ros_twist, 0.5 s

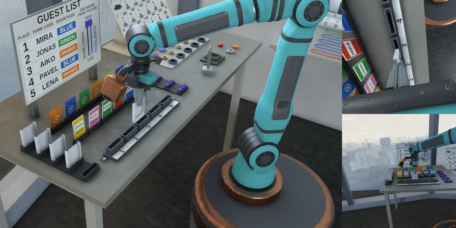R 453 295 903, 0 1 -100, -100 8 0, 0. Camera -102 1331 1666, 32 -76 -57, -91 -42 6

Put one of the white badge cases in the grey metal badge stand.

twist: {linear: {x: -0.018, y: -0.230, z: -0.004}, angular: {x: 0.00, y: 0.00, z: 0.00}}
gripper: {position: 0.000}
